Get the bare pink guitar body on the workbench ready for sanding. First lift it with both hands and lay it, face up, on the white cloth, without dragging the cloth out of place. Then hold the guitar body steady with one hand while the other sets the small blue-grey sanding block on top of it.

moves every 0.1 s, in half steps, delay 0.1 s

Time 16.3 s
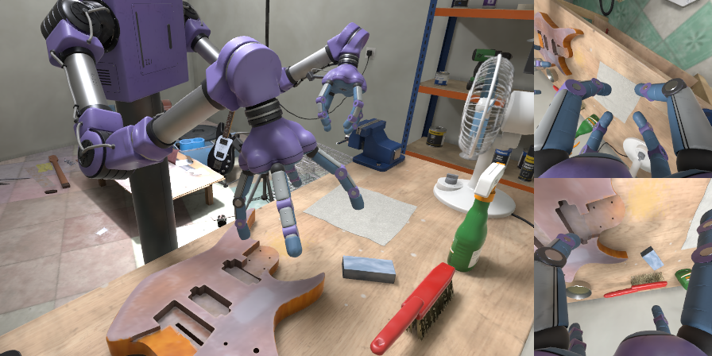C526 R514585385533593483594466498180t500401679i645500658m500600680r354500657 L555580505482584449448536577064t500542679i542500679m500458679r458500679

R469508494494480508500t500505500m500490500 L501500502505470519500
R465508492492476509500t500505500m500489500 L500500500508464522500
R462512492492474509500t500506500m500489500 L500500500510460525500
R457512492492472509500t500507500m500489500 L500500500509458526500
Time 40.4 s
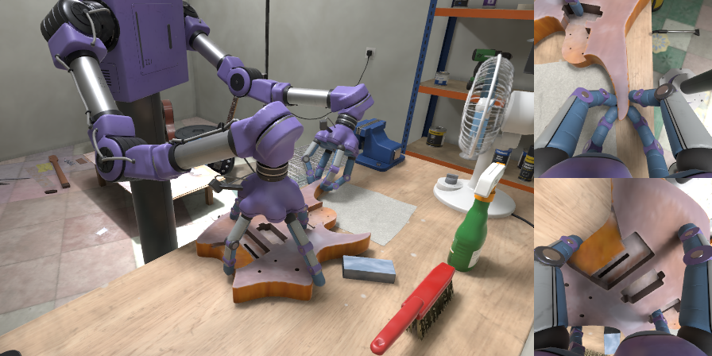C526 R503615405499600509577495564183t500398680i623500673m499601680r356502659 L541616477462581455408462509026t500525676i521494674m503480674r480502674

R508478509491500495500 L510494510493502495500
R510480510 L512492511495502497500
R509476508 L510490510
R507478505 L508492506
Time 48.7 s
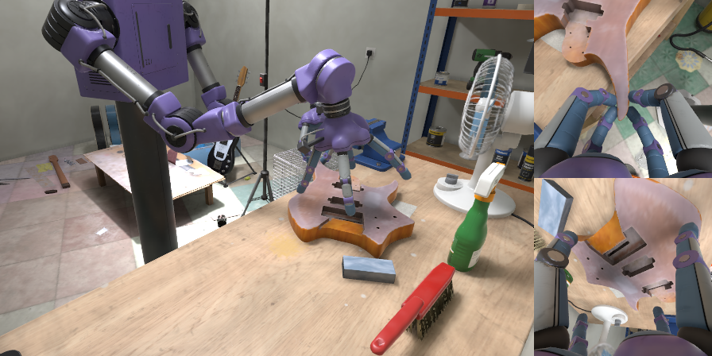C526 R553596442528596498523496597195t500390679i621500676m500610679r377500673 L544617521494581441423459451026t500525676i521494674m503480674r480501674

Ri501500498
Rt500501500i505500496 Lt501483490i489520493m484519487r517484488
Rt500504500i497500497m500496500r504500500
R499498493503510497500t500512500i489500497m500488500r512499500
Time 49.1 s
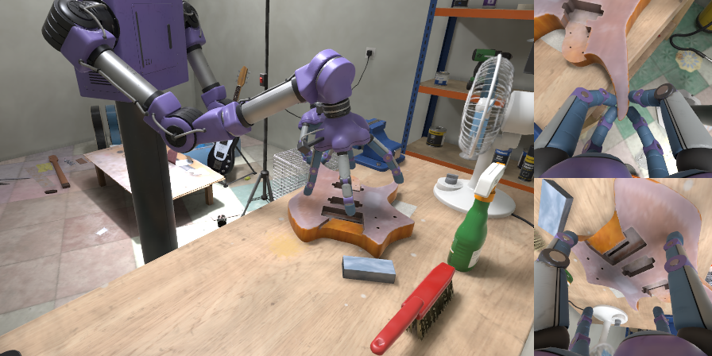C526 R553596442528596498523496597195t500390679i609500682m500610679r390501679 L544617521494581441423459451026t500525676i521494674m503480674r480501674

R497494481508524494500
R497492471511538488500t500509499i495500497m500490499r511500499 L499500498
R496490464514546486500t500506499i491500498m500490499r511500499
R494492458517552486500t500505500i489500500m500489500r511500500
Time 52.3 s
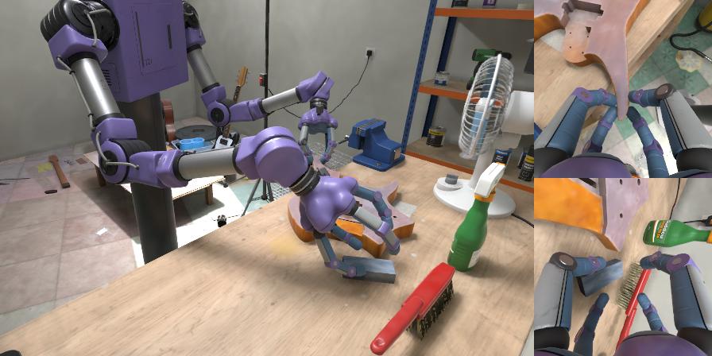C526 R555608393573567488535448422089t500446679i554500679m500554679r446500679 L544617521494581441423459451026t500525676i521494674m503480674r480501674

R512528498 Lt501483490
R507524499 Lt501483490
R504512499 Lt501483490
Lt501483490
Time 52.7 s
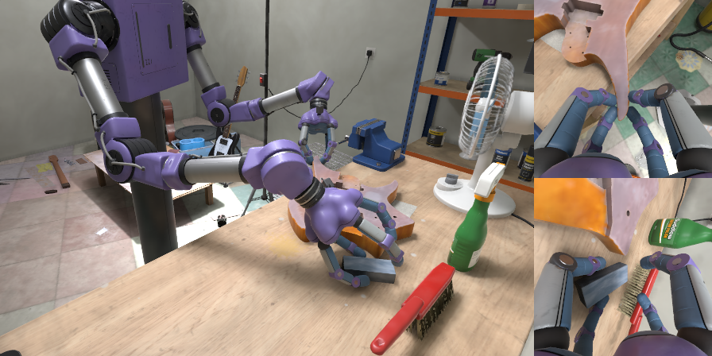C526 R557613393573567487535448422089t500446679i554500679m500554679r446500679 L544617521494581441423459451026t500525676i521494674m503480674r480501674

Lt501483490
Rt500504500i496500500m500497500r503500500 Lt501483490
Rt500512500i487500500m500488500r512500500 Lt501483490
Rt500512500 Lt501483490
Rt500512500i488500500m500488500r512500500 Lt501483490
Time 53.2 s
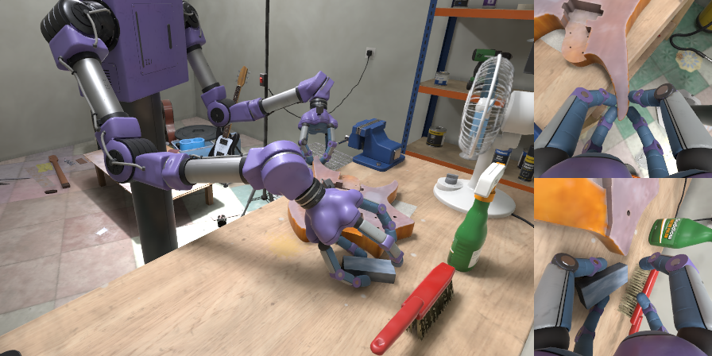C526 R557613393573567487534448422080t500451679i550500679m500550679r450500679 L544617521494581441423459451026t500525676i521494674m503480674r480501674

Rt500502499i496500499m500497499r504500499 Lt501483490
Rt500504498i494500497m500495498r507499497 Lt501483490
R500500500t500506497i491500496m500492497r511498496 Lt502483490
Rm500492497 Lt502483490
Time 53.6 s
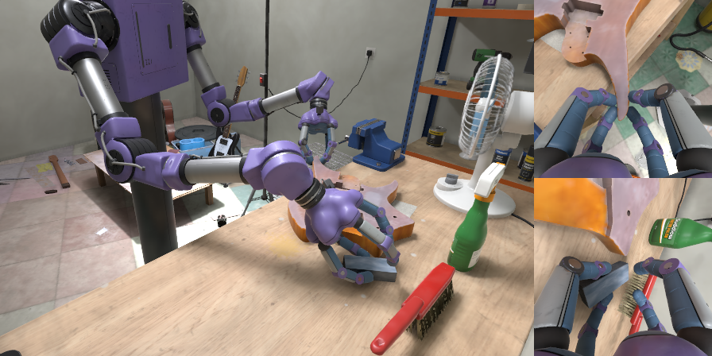C526 R557613393573567487534448422062t500458679i539500678m500540678r458501678 L544617521494581441423459451026t500525676i521494674m503480674r480501674

Rt500508498i493500498m500493498r510497497 Lt502483490
Rt500508498 Lt502483490
Rm500497499r509495497 Lt502483490
Rr509494498 Lt502483490
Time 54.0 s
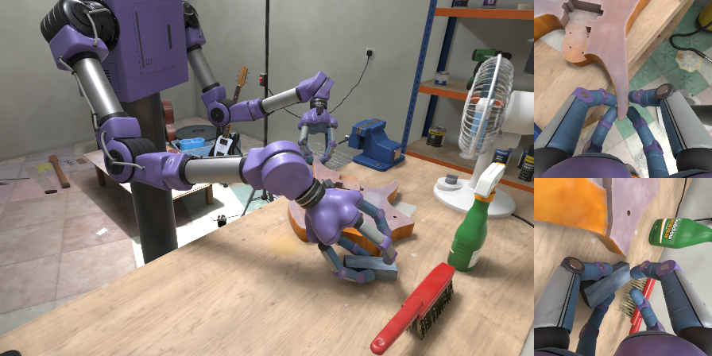C526 R557613393573567487534448422050t500461678i530500675m500532675r461503678 L544617521494581441423459451026t500525676i521494674m503480674r480501674

R500484500 Lt502483490
R500462500r509493497 Lt502483490
R498436507499498498500 Lt502483490
R495424519500492500500 Lt502483490
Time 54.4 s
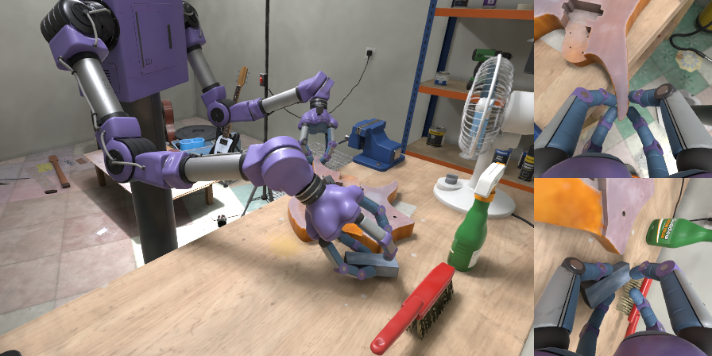C526 R557608393573567487534448422049t500462678i529500675m500530675r461503678 L544617521494581441423459451026t500525676i521494674m503480674r480501674

R488430549500480500500 Lt502483490
R482448582500468500500 Lt502483490
R476474606501460502500 Lt502483490
R476490616501456502500r509492497 Lt502483490
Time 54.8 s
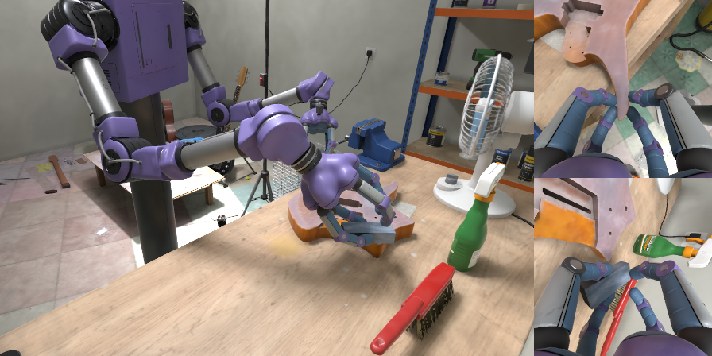C526 R554594406575567499546447429049t500461678i529500675m500530675r461503678 L544617521494581441423459451026t500525676i521494674m503480674r480501674

R476500618501454502500 Lt502483490
R475502617503454500500 Lt502483490
R475502614503454500500 Lt502483489
R477502610501456502500 Lt502483489
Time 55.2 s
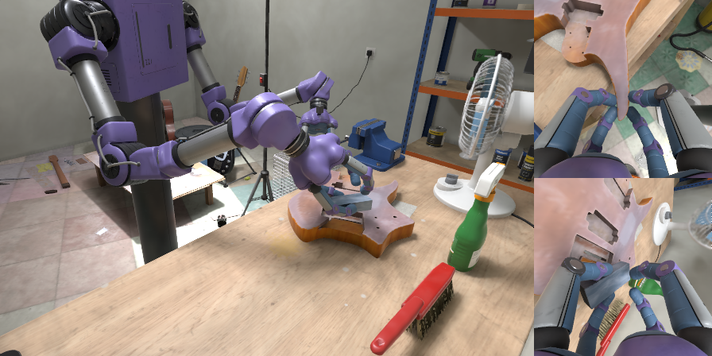C526 R550594428572567519564447445049t500461678i529500675m500530675r461503678 L544617521494581441423459451026t500525676i521494674m503480674r480501674

R480502602500460500500 Lt502483490
R483506592501464502500 Lt502483490
R484518575501470502500 Lt502483490
R489528561503474500500 Lt502483490
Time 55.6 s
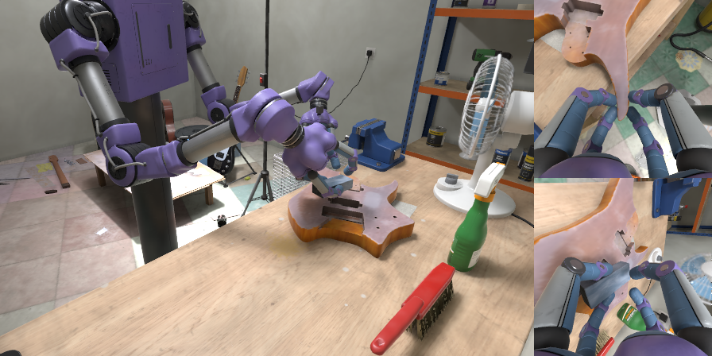C526 R544594453562567540578447467049t500461678i529500675m500530675r461503678 L544617521494581441423459451026t500525675i521494674m503480674r480501674

R492536540503482500500 Lt502483490
R497538521 Lt502483490
R498534510500496500500 Lt502483490
R498526504 Lt502483490
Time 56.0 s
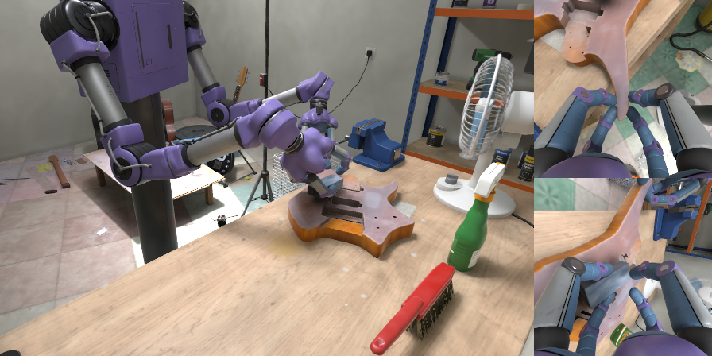C526 R543601460558567547581447475049t500461678i529500675m500530675r461503678 L544617521494581441423459451026t500525675i521494674m503480674r480501674

R499514498 Lt502483490
Lt502483490r517484489
Lt502483490
Lt502483490
Rt500504498r508493497 Lt502483490
R502504499t500502499r503497499 Lt502483490
R502500499t500499500i501500500m500501500r499500500 Lt502483490
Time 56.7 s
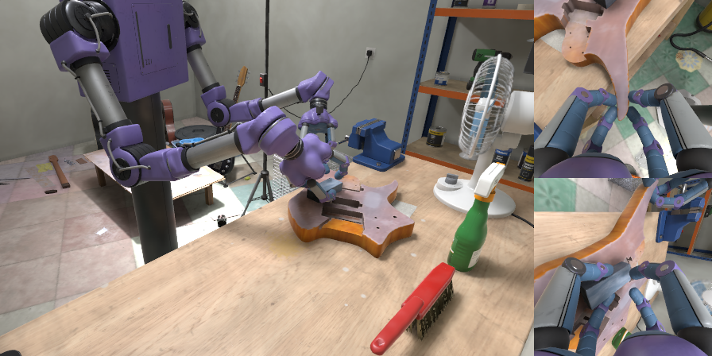C526 R543604461558567547581447475047t500463677i529500675m500530675r460504678 L544617521494581441423459451026t500525675i522494674m503480674r480501674

R500496500t500497500i503500500m500503500r497500500 Lt502483490
R499492498t500499500i501500500m500501500r500499500 Lt502483490
R497478497t500498500i503500500m500503500r499499500 Lt502483490
R496460495t500493500i510500501m500509501r494498499 Lt502485492i489512495m486517489r515487491
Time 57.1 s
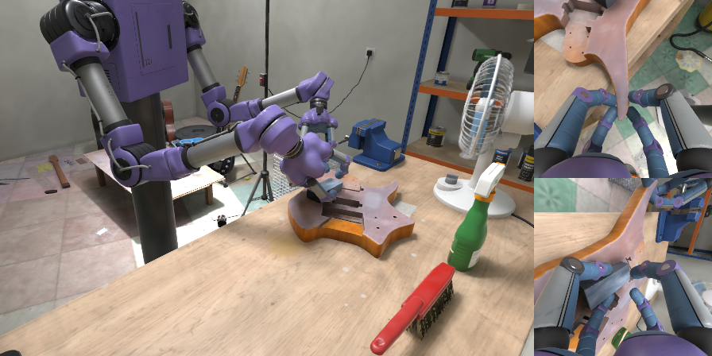C526 R542603461558567547581447476052t500460678i531500675m500532675r457504679 L544617521494581441423459451026t500525675i522494674m503480674r480501674

R488442489t500484501i519500503m500518503r486497500 Lt501494497i496507498m496507496r506496497
R479432481i518500503m500517503r488497500 Lt500501500i501500500m500499500r499500500
R463432468t500493501i513500503m500513503r494498501 L502498499t500503500i503500500m500497500r497500500
R449440457t500499500 L502496499t500505500i505500500m499495500r495500500
